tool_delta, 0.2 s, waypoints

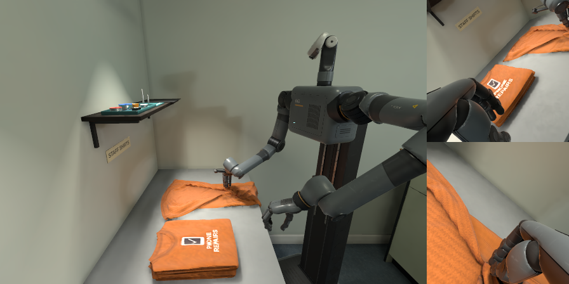R 71 666 1179, -1 100 -1, -3 1 100, 0, tips 16 42 123, 24 51 125, 6 46 124, -13 48 121. L 228 519 619, -8 100 4, 93 9 -35, 28, tips 17 -24 124, 26 -69 125, 6 -69 125, -15 -69 121. Base. Camera 722, -1 29 96, 100 2 0

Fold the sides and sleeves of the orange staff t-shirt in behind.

R509490496500500498500t505527487i498481491m500494497r499501500 L500500500500500500499t500501499i500500499m500500500r500500500 B500500500
